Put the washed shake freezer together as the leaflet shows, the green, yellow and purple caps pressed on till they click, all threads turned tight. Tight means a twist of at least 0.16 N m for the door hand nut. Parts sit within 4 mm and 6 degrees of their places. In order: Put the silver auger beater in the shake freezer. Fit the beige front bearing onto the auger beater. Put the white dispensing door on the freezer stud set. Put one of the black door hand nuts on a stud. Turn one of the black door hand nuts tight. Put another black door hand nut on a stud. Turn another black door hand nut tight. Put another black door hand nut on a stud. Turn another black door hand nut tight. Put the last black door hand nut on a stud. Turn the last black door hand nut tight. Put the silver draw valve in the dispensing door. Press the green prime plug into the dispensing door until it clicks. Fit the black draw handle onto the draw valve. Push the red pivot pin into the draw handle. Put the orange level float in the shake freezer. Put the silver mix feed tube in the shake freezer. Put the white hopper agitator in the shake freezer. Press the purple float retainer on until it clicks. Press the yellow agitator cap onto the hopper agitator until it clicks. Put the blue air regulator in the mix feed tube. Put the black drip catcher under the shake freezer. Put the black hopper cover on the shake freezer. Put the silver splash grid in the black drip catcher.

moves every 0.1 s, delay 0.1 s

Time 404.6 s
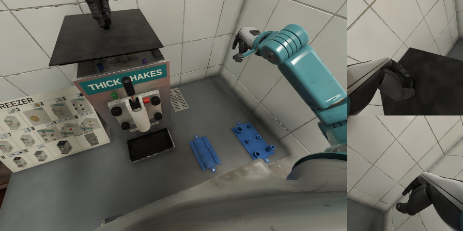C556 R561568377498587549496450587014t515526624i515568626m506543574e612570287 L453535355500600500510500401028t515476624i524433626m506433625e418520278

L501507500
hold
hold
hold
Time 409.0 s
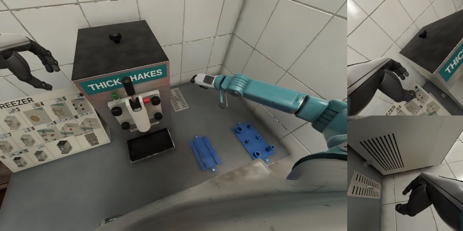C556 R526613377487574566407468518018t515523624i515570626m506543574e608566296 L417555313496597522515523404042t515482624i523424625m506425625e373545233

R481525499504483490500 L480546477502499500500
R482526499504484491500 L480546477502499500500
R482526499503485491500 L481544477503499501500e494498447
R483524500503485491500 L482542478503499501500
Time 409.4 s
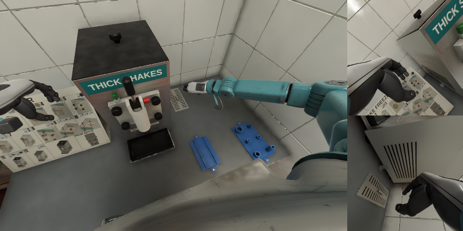C556 R518624377481572567402480494018t515523624i515570626m506543574e600558308 L409575303495596527517527405042t515482624i523424625m506425625e369548211

R484524500504485490500 L483539480503499500500
R483526500504484489500 L485536482502499500500
R483528502503486490500 L489527486
R484528507502488492500 L493517491501500500500
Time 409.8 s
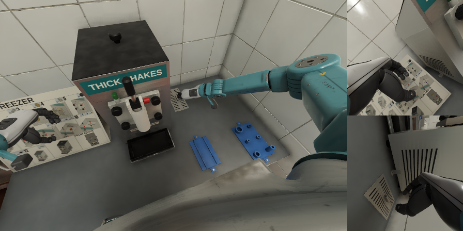C556 R511634378476570567404495471018t515523624i515570626m506543574e584552319 L403590296494595530518530406042t515482624i523424625m506425625e370545197

R488523509501492495500 L496509495
R493514509501497498500
R498508505
hold
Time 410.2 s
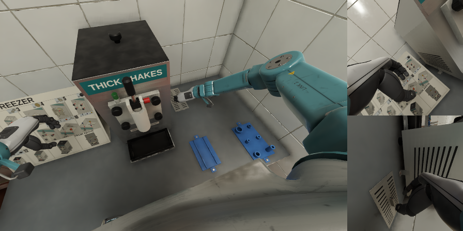C556 R507641381475570566406500465018t515523624i515570626m506543574e573554322 L402592294494595530518531406042t515482624i523424625m506425625e370544195

hold
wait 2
R498502502t500505500i500495500
R497505504i500494500
R495510508t500505500i500494500
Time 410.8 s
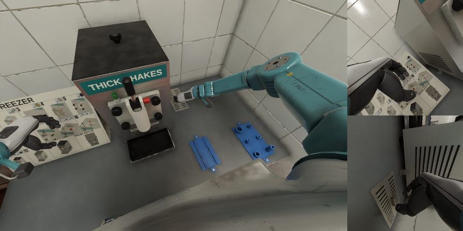C556 R506642382475570566406500465014t515526624i515567626m506543574e572556322 L402592294494595530518531406042t515482624i523424625m506425625e370544195

R495513511t500501500i500498499
R495514511t500504499i500495498m500500499e480518497
R495511511t500501500i500499500m500501500e482518495
R497509508t500502500i500498500e485516495
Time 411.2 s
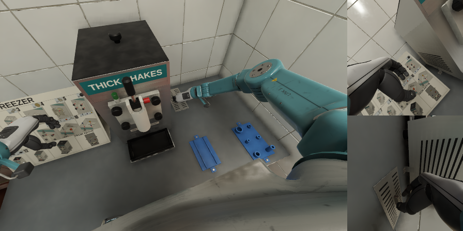C556 R504647386475571566406500465008t515529624i515562624m506543574e563562321 L402592294494595530518531406042t515482624i523424625m506425625e370544195

R498507506t501506499i501493499m500500498e488512496
Rt501513497i502486496m500500497e494507498
Rt500499501i500503501m500500501
Ri499508502m500500502
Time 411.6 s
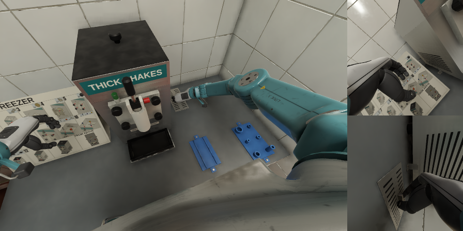C556 R503650388475570566406500465000t516536623i516555624m506544572e560566320 L402592294494595530518531406042t515482624i523424625m506425625e370544195

Rt499494502i499509502
Rt500501500i500499500
Rt500507500i500495500
hold
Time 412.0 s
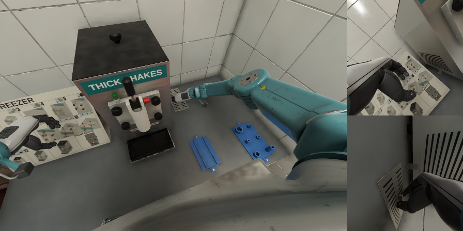C556 R504650388475570566406500465007t515531625i516562625m506544574e560566320 L402592294494595530518531406042t515482624i523424625m506425625e370544195

Rt499506500i500495500
Rt500502500i501495500
Rt500500499i501495500
Rt501506498i501496498
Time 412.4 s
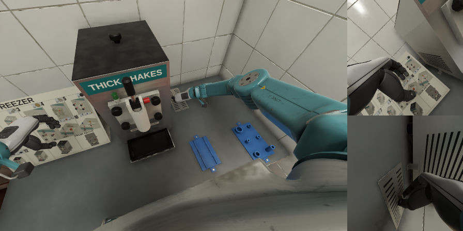C556 R504650388475570566406500465000t515536625i516557626m506544574e560566320 L402592294494595530518531406042t515482624i523424625m506425625e370544195

Rt501514496i502490496m500500498
Rt502521493i503484493m500500497
Rt502521492i503482492m500500497
R500499500i503481492m500500497
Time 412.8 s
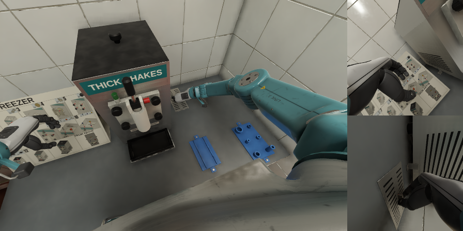C556 R504649388475570566406500465000t516539624i517556626m506544572e560566320 L402592294494595530518531406042t515482624i523424625m506425625e370544195

R500495500m500500497
R500489499m500500497
R501480499t496521492m500500497
R500468500
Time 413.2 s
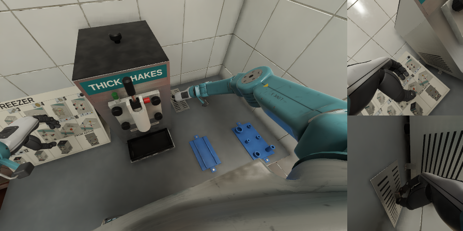C556 R504646388475570566406499465000t520537625i529553625m506544569e564561321 L402592294494595530518531406042t515482624i523424625m506425625e370544195

R500460500t500521492i491483492m500500497
R500460500t508516493i492483491m500500497
R500469500t507512495i493487494m500500497
R500481500i499485493
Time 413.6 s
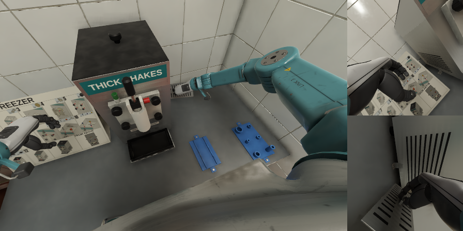C556 R504630388475570567406500465000t504546621i519551624m506544565e572548324 L402592294494595530518531407042t515482624i523424625m506425625e370544195

R500491500m500501498
hold
hold
B499500499
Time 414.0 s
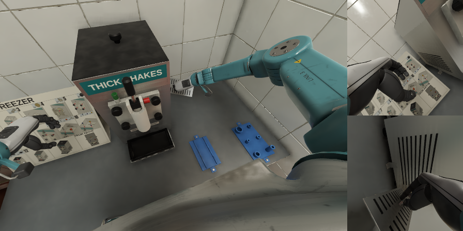C556 R504627388475570566406500465000t502544621i517551624m506545563e572546324 L402592294494595530518531406042t515482624i523424625m506425625e370544195

B498504493
B495512482
B492521468
B489529456
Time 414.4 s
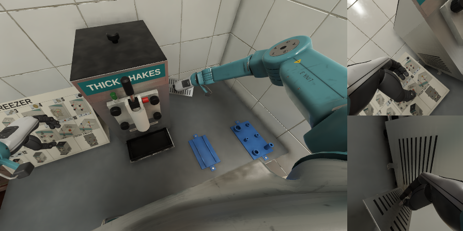C556 R503627388475571566406500465000t502545621i518550624m506545563e572546322 L402592294494595530518531406042t515482624i523424625m506425625e368544196

B486535445
B484540437
B484544432
B483547428
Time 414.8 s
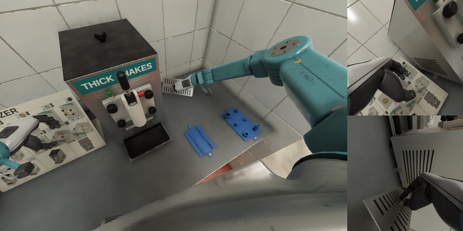C556 R504627388475570566406500465000t502545621i518550624m506545563e573546320 L402592294494595530518531406042t515482624i523424625m506425625e367544197

R499499500 B483547427
B484546429
B485543433
B486538440
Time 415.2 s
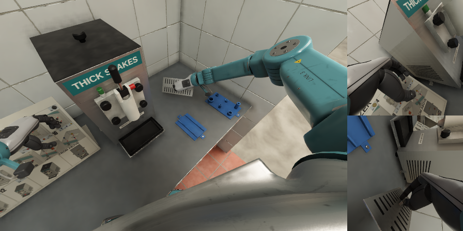C556 R504627388475570566406500465000t502545621i518550624m506545563e572546324 L402592294494595530518531406042t515482624i523424625m506425625e370544195

B487532449
B490526459
B493518471
B496510484
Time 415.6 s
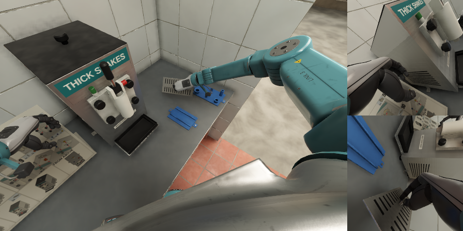C556 R504627388475570566406500465000t502544621i518550624m506545563e573546323 L402592294494595530518531406042t515482624i523424625m506425625e369544196

hold
hold
hold
hold
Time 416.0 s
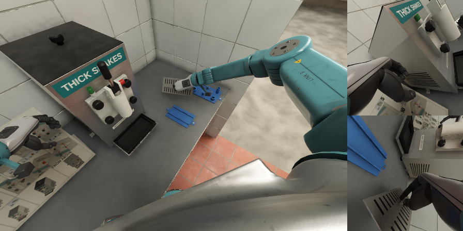C556 R504627388475570566406500465000t502545621i518550624m506545563e572546324 L402592294494595530518531406042t515482624i523424625m506425625e370544195

hold
R499500494500502500500
R497500486500504500500
R493501474500508500500
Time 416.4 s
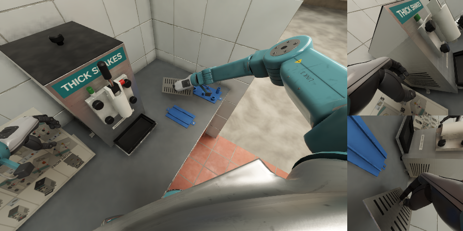C556 R503627386476571567406500467000t502544621i518550624m506545563e575546323 L402592294494595530518531406042t515482624i523424625m506425625e370544195

R490501463500511500500
R489501455500512500500e533540476
R490500454500513500500e525543474
R487498453501515500500e512542476
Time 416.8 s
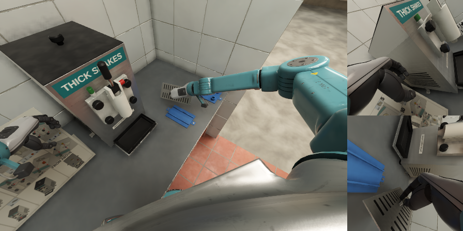C556 R500628370487571569402500482000t502545621i518550624m506545563e587561315 L402592294494595530518531406042t515482624i523424625m506425625e370544195

R483499451501517500500e500540479
R477499450501518501500e485538484
R473500451501518501500
R468500453500518500500
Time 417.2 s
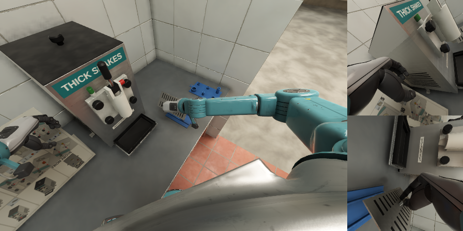C556 R493628349505571571400500507000t502545621i518550624m506545563e582577307 L402592294494595530518531406042t515482624i523424625m506425625e370544195

R464501455500518500500
R460501459500518500500
R457501462500518500500e432527482
R454502464500517499500
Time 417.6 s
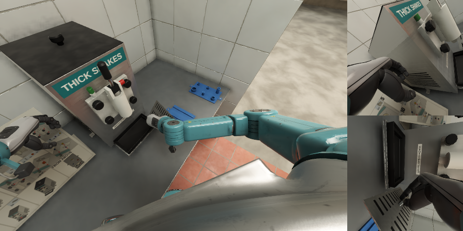C556 R479628331523571567406499534000t502545621i518550624m506545563e558591300 L402592294494595530518531406042t515482624i523424625m506425625e370544195

R453504467500516499500
R456504477500513500500
R459507488500509500500e447495484
R469507499500505499500e462489495
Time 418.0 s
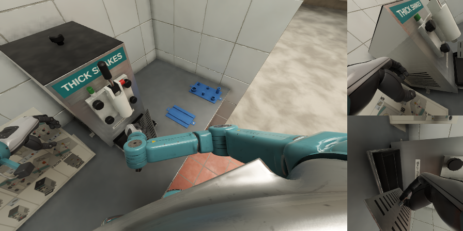C556 R458630319538571559416499555000t501544621i518547623m506545563e532594290 L402592294494595530518531406042t515482624i523424625m506425625e370544195

R480506504e478489501
R490505505e491493503
hold
hold
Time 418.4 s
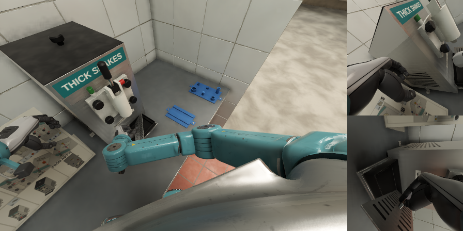C556 R453631320540570559418499557000t501543621i519541620m506545563e525591291 L402592295494595530518531407042t515482624i523424625m506425625e370544195

R500504504499499500500
Rt516516495i501497498
hold
hold
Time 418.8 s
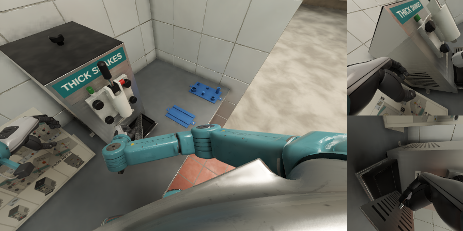C556 R453631320540570559418499557000t501544621i520540619m506545563e525591291 L402592294494595530518531407042t515482624i523424625m506425625e370544195

hold
R502502504500500501500t515514496i499497499
R504499503500501503500e505497507
R505495502500502504500e507496510
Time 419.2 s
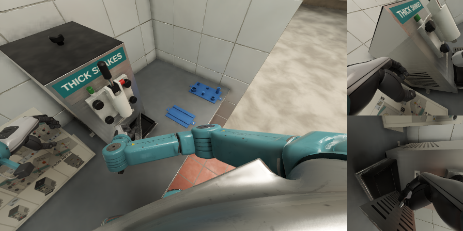C556 R453630319539571558419497558000t503547620i521542621m506545563e526591291 L402592294494595530518531407042t515482624i523424625m506425625e370544195

R506493501501503506500e507497509
R504495500502504508500e507501504
R503497500502505510500e506503500
R503499500502506510500
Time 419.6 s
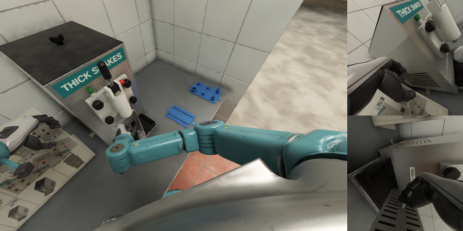C556 R455628319533575558424484563000t505552619i521542621m506545563e529591293 L402592294494595530518531406042t515482624i523424625m506425625e370544195

R503499501502506510500
R502500500502506511500
R502500500502506511500e506508491
R502499500503506511500
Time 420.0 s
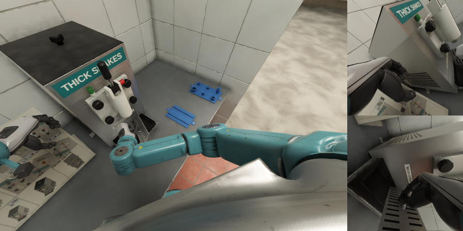C556 R456628319527578557433473569000t507554618i520540620m506546563e531594290 L402592294494595530518531406042t515482624i523424625m506425625e370544195

R502499500503507511500
R502500501502507511500
R502500501502506511500
R503501500503506511500t506504499
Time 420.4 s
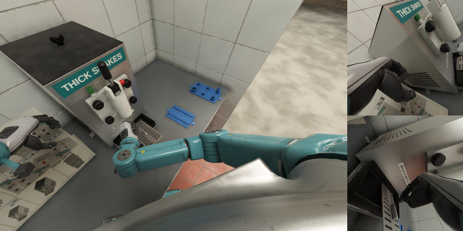C556 R457628320519580557446460574000t510554618i520539619m506545563e533596288 L402592294494595530518531406042t515482624i523424625m506425625e370544195

R503501500503507511500
R503501501502507510500
R503501501502506511500
R503500500503506511500
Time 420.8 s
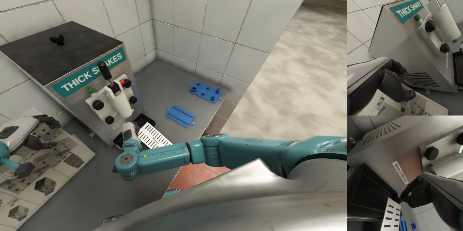C556 R457628320512580559460450577000t510554619i520539619m506545563e534598285 L402592294494595530518531406042t515482624i523424625m506425625e370544195

R503500500503507511500t506502500i499501500m500500499
R502500500502507511500t505494504i498508503m500501498
R502500500502506511500t504490505i498512505m500500499
R502501500503506511500m500499502e500502497
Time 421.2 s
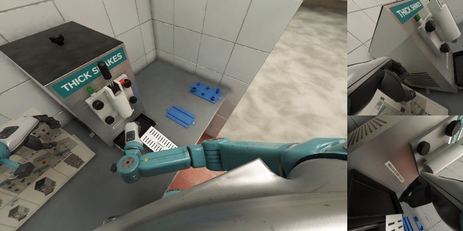C556 R458628320504580560477442578000t509552620i519542620m506546562e535600282 L402592294494595530518531406042t515482624i523424625m506425625e370544195

R502501500503507511500t505492503i500509504m500498504e498500500
R502500501502507511500t505493503m500498504
R502500500502506510500t504493503m500499504
R502500500502504507500i501508504
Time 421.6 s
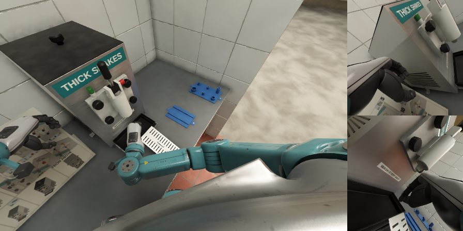C556 R459628320498578563494437577000t509551620i519543621m506544565e534600281 L402592294494595530518531406042t515482624i523424625m506425625e370544195

R501500500501503505500m500500503
Rt503493502
Rt503495501
Ri501505502
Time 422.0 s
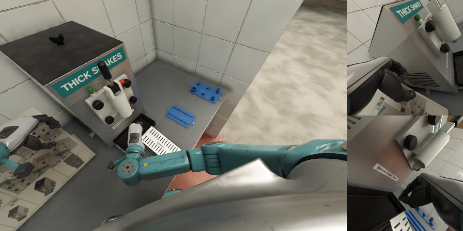C556 R459628320496577564499436577000t509549620i520546623m506544568e534600280 L402592294494595530518531406042t515482624i523424625m506425625e370544195

Rt502495502
Rt502495502
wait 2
B499498503
B495493512
R501500500 B488487525
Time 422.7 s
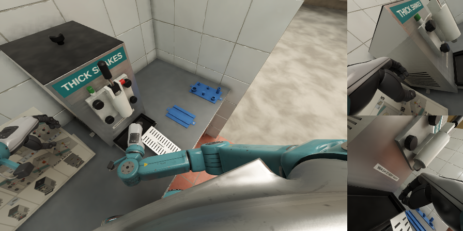C556 R459629320496577564499436577000t509546621i521548624m506544568e534600280 L402592294495595530518531406042t515482624i523424625m506425625e369544196

B482480538
B477474549
B474469559
B471466566
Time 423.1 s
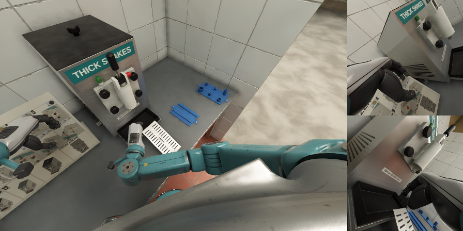C556 R459628320496577564499436577000t509546622i521549624m506544568e534600280 L402592294495595530518531406042t515482624i523424625m506425625e370544195

B469463570
B468461572
B468461572
B469463569
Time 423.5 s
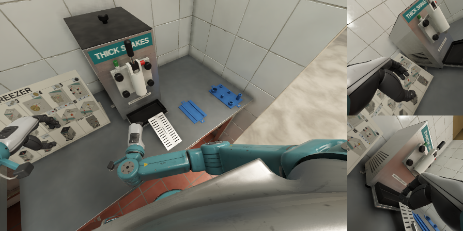C556 R459628320496577564499436577000t509546622i521549624m506544568e534600280 L402592294494595530518531407042t515482624i523424625m506425625e370544195

B471466565
B475470558
B479475548
B483481536
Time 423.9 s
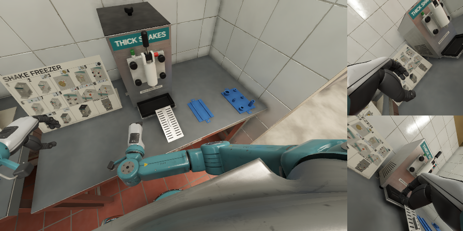C556 R459628321496577564499436577000t509546622i521549625m506544568e534600280 L402592294494595530518531407042t515482624i523424625m506425625e370544195

B489488524
Rt502499501 B495494512
hold
hold
